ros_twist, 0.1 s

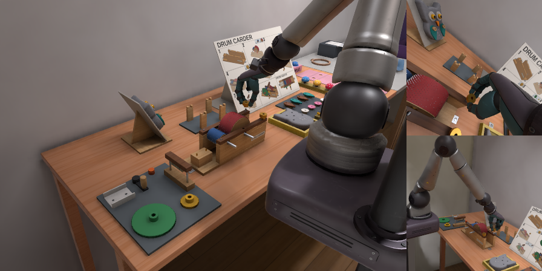R 443 -243 117, 0 0 -100, 99 -13 0, 17, tips 15 31 124, 24 64 125, 7 61 125, -10 43 56, -22 42 51. Base. Camera -58 584 556, 55 -66 -52, -77 -64 0

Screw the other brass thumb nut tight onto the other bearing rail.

twist: {linear: {x: -0.003, y: -0.001, z: -0.018}, angular: {x: 0.00, y: 0.00, z: 0.00}}
gripper: {position: 0.001}
thumb: {thumb_x: 0.000, thumb_y: 0.000, thumb_z: 0.000}
index: {index_x: 0.000, index_y: 0.000, index_z: 0.000}
middle: {middle_x: 0.000, middle_y: 0.000, middle_z: 0.000}
ring: {ring_x: 0.000, ring_y: 0.000, ring_z: 0.000}
little: {little_x: 0.000, little_y: 0.000, little_z: 0.000}
cmd_vel: {linear: {x: 0.000, y: 0.000}, angular: {z: 0.00}}
